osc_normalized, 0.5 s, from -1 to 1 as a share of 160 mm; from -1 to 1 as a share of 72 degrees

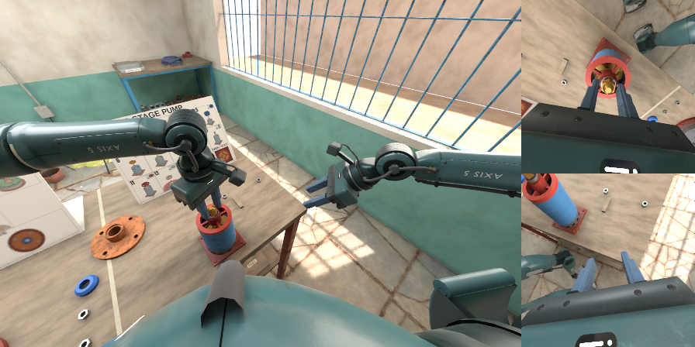R 397 -194 150, 29 56 -77, 89 -45 1, 46. L 379 70 173, -1 0 -100, -77 64 1, 31. Base. Camera 111 -12 528, 72 -11 -68, -15 -99 0

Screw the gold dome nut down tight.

[0.000, 0.000, 0.000, 0.000, 0.000, 0.000, 0.16, 0.000, 0.000, 0.000, 0.001, 0.001, 0.803, 0.43, 0.000, 0.000, 0.000]
